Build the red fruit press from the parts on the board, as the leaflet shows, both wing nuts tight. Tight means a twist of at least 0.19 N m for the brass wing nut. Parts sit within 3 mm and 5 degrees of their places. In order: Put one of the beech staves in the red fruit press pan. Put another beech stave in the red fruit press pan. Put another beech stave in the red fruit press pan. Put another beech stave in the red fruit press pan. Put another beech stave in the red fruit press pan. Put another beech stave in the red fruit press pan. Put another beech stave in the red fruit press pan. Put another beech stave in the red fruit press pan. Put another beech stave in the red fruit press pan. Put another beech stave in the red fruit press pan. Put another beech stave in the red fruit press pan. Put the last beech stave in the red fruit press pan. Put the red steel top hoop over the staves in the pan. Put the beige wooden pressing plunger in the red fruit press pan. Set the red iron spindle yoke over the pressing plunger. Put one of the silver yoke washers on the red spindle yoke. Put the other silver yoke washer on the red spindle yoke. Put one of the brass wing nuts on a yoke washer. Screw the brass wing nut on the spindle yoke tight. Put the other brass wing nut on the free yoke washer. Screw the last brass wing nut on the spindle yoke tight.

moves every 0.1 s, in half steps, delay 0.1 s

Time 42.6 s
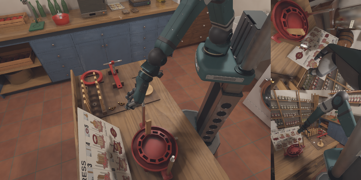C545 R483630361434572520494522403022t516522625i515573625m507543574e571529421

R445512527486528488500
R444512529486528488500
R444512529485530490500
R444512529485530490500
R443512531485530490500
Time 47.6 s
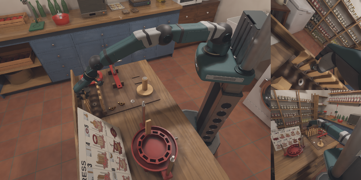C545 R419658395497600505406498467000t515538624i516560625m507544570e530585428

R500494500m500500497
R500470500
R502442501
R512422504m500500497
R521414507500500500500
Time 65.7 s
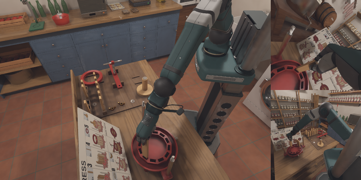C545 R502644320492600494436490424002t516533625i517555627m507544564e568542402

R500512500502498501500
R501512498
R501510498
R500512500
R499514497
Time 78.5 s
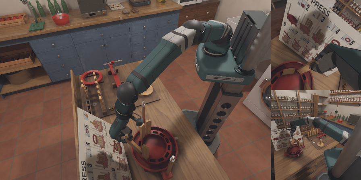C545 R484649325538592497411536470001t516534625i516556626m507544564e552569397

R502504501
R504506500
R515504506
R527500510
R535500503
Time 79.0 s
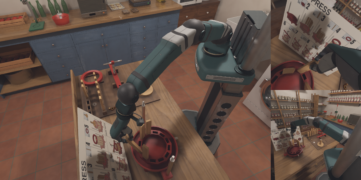C545 R485650325538592497411536470001t516534625i516556626m507544564e552567397

R539500491498502499500
R540502490499502497500
R536502492
R522504496
R513508498
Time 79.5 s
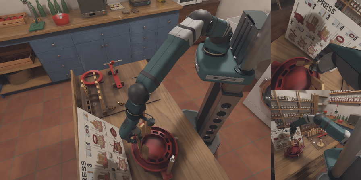C545 R494650324539592495412536470002t516533625i516556626m507544564e557559397

R505510498
R504508497
hold
hold
hold
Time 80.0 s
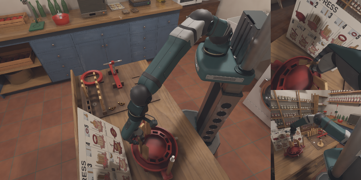C545 R496652324539592495412536470003t516533625i516556626m507544564e557559397

R503500499500500500500t501505499i501496499
Rt500499500i500499500
Rt500498500i500502500
Rt500496500i499504500
Rt500492499i499512499m500500502
Rt500487499i499517499
Rt500492499i500512499m500499507
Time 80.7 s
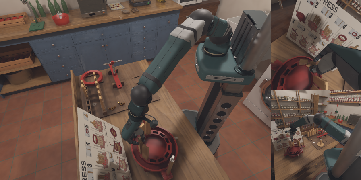C545 R496652324539592495412536470010t516528625i515561626m507544565e557559397

Rt499497500
Rt499501500m500500506
Ri500499500m499500504
hold
hold
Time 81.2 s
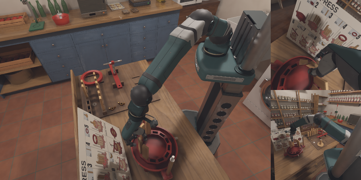C545 R496652324539592495412536470022t515521625i515573625m507543573e557559397

R499470502
R497444505
R486448526499500502500
R468470551499498506500
R450488571500498509500
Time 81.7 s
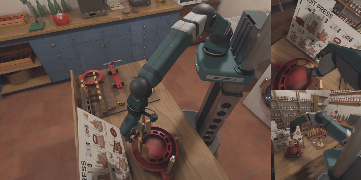C545 R495644326538592495411535470022t515521625i515572625m506543574e558555399

R444498583499498511500
R441504589501498512500
R440504590500498513500
R440504590500498513500
R440502590502498513500
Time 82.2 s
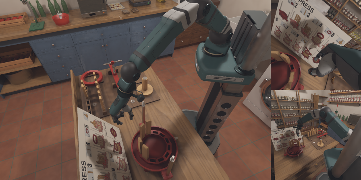C545 R480643348529596495409526468022t515521625i515572625m506543574e555548410

R440504590502500513500
R440504590502500513500
R440504590504498514500
R440504590505498512500
R440504590507498513500
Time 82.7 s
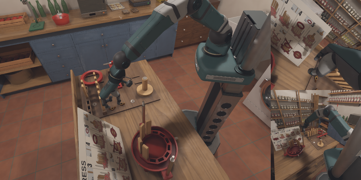C545 R463644371517599498406515468022t515521625i515572625m506543574e550546420

R440504590506498514500
R440504590506500514500
R440504590507500513500
R441504589509498514500
R443504585509498512500
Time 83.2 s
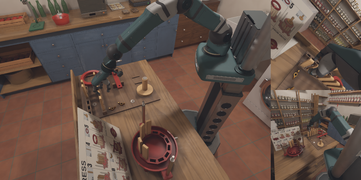C545 R447645395505600503405506468022t515521625i515572625m506543574e544549430

R451504574508500511500
R462502559507500508500
R479502534
R492500514
R498498504501500503500
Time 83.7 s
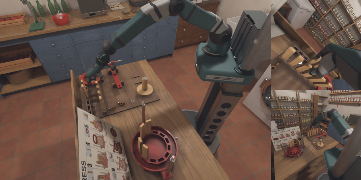C545 R435646412497599510406501467022t515521625i515572625m506543574e540553436

hold
R502500501500500500500
R500504500
R500524500
R500546500
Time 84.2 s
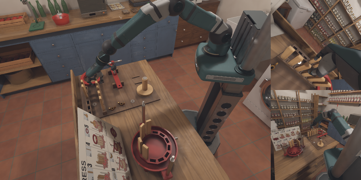C545 R435647413497599510406500467022t515521625i515572625m506543574e540553436

R500552500
R500544500
R503526499
hold
R500500500
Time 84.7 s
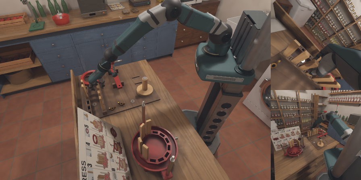C545 R435657413497599510406500467022t515521625i515572625m506543574e537559436

hold
Rt500506499i500496500
hold
Rt500506500i500496500
Ri500496500
Rt500503500i500496500
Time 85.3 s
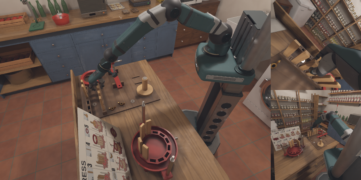C545 R435657413497599510406500467015t515526624i516569625m506543574e537559435

Rt500504500i500496500
Rt500505500i500496500
Ri500496500
Rt500504500i500496500
Rt500504500i500495500
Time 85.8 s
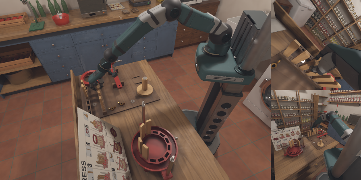C545 R435657413497599510406500467007t515532624i516564625m506543574e537559436

Rt500505500i500495500
Rt500504500i500495500
Rt500501500i500499500
Rt500504498i500495498m500500499
Rt500507497i501493497m501500497
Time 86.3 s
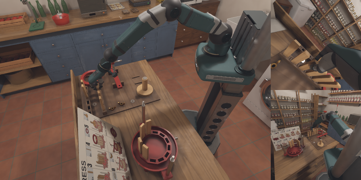C545 R435657413497599510406500467001t515535625i516559626m506543574e537559436

Ri501494498
Rt501508498i501494498m500500497
Rm500500497
Ri501493498m500500497
R500500500501500498500
R496496500503500486500m500500497
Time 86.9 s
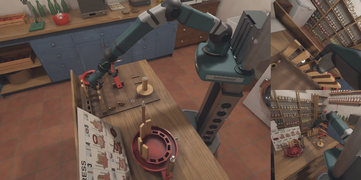C545 R435657413497599510406500467000t515536624i516559625m506543569e537559435

R494492499506500472500
R492488498506502464500
R494480499507502465500m500501498
R497464501505500478500
R502452501
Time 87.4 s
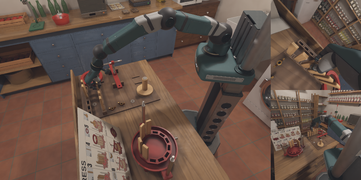C545 R434655412520597514408524468001t516535625i516558625m507544566e532570435

R508442502
R516440504
R539442507
R563448505499502497500
R573458478497508494500
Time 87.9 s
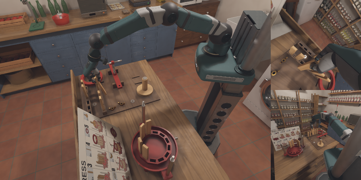C545 R438640413523596515409527468001t515536624i516558625m507545565e536561435

R566472449494514490500
R553488426491518486500
R544498415492520485500
R538502409492520485500
R534506407494520486500
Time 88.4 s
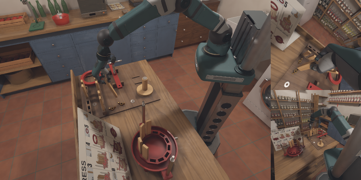C545 R455634399533594506408533478001t515536624i516558625m507545565e544548430

R534508407495520484500
R534508407497520485500
R534506407498520487500
R534506407498522487500
R534508407500522487500
